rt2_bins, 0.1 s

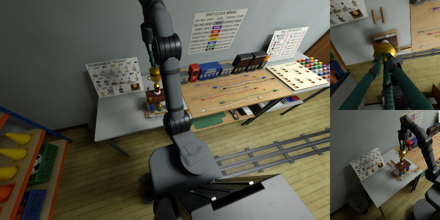R 583 35 1172, 0 0 -100, 46 -89 0, 17. Base. Head -17 56. Camera 8 148 1564, 53 -16 -83, -29 -96 0

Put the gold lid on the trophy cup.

0 127 128 127 128 128 128 230 128 128 128 128 128
